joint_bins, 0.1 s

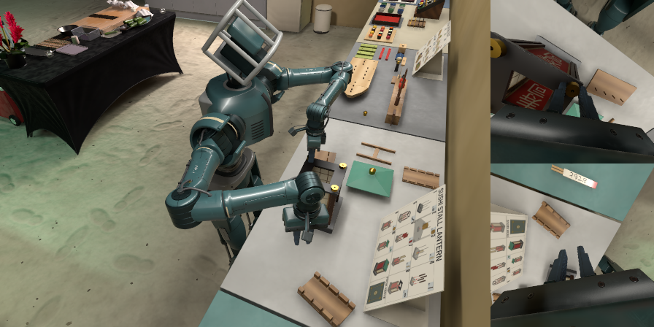R joints 123 75 -112 107 -79 97 -90, 399 -388 320, -1 1 -100, -86 -51 0, 21. L joints 93 30 -93 128 92 -87 -65, 306 67 234, -1 0 -100, -29 96 0, 25. Torso joints 486. Base. Camera 502 -935 1086, -33 67 -66, 91 41 -4

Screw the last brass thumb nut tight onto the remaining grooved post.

128 128 128 128 128 128 128 48 127 128 129 128 127 127 86 1 128 128 128 128
